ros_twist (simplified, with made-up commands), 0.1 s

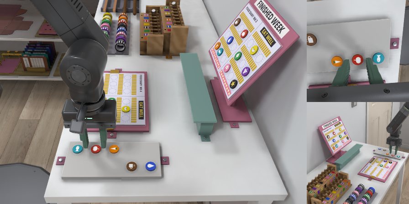R 446 -173 40, 0 0 -100, -99 14 0, 32. Camera 482 -629 564, 17 73 -66, 98 -18 5

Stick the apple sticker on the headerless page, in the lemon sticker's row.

twist: {linear: {x: 0.004, y: -0.001, z: -0.033}, angular: {x: 0.00, y: 0.00, z: 0.00}}
gripper: {position: 0.032}
